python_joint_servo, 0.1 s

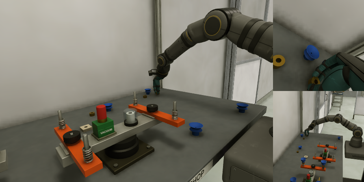R joints 6 54 -9 63 -9 29 27, 672 -137 22, 0 0 -100, 88 -48 0, 14, tips 13 25 104, 18 51 105, 3 53 105. Torso joints 519. Base. Camera 58 506 247, 76 -61 -23, -63 -77 -6
arm.servo_j([0.098, 0.936, -0.162, 1.105, -0.156, 0.499, 0.465])
arm.gripper.move(0.014)
arm.move_thumb(0.013, 0.025, 0.104)
arm.move_index(0.018, 0.051, 0.105)
arm.move_middle(0.003, 0.053, 0.105)
torso.move(0.519)
base.move(0.000, 0.000, 0.000)

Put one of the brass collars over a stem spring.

arm.servo_j([0.031, 0.757, -0.174, 1.276, -0.174, 0.510, 0.474])
arm.gripper.move(0.000)
arm.move_thumb(0.014, 0.034, 0.102)
arm.move_index(0.018, 0.045, 0.103)
arm.move_middle(0.003, 0.048, 0.104)
